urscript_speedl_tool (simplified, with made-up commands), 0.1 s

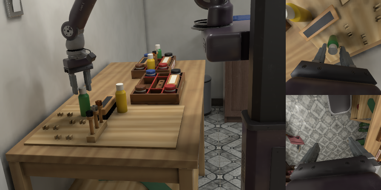R 576 126 1257, 0 100 0, -100 0 9, 94. L -258 366 1162, 1 100 0, -81 1 -58, 44. Base. Camera 480, -3 33 94, 100 8 0

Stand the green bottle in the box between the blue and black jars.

right: speedl(in_tool([0.000, 0.000, 0.000, 0.00, 0.00, 0.00]), a=5)
right: rq_move(0)
left: speedl(in_tool([0.000, 0.000, 0.000, 0.00, 0.00, 0.00]), a=5)
left: rq_move(244)
set_base([0.000, 0.000, 0.00])
